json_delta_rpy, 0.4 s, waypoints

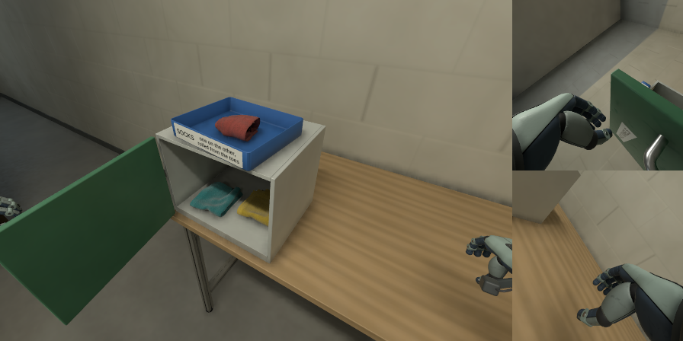R 545 -317 228, 25 -1 -97, 97 0 25, 45, tips 12 10 105, 18 68 105, 3 68 105, -11 69 102. L 319 606 303, 74 -52 -42, -34 25 -91, 13, tips 13 -26 104, 17 -52 105, 3 -52 105, -10 -53 102. Base. Head 17 36. Camera 136 28 672, 78 24 -58, 30 -95 0

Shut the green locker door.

{"right": {"position": {"x": -0.1, "y": -0.1, "z": 0.1}, "thumb": {"thumb_x": 0.1, "thumb_y": 0.1, "thumb_z": 0.0}, "index": {"index_x": -0.1, "index_y": -0.3, "index_z": 0.0}, "middle": {"middle_x": 0.0, "middle_y": 0.4, "middle_z": 0.0}, "ring": {"ring_x": 0.0, "ring_y": -0.3, "ring_z": 0.0}}, "left": {"position": {"x": -3.2, "y": -18.4, "z": 0.6}, "rotation": {"roll": 0.0, "pitch": -0.1, "yaw": 0.1}, "grip": 0.17, "thumb": {"thumb_x": 0.1, "thumb_y": 0.3, "thumb_z": 0.3}, "index": {"index_x": 0.0, "index_y": -0.2, "index_z": 0.0}, "middle": {"middle_x": 0.0, "middle_y": -0.4, "middle_z": 0.2}, "ring": {"ring_x": 0.0, "ring_y": 0.1, "ring_z": 0.0}}, "base": {"forward": 0.0, "left": 0.1, "turn_left": 0.0}, "head": {"pan": 0.0, "tilt": 0.1}}
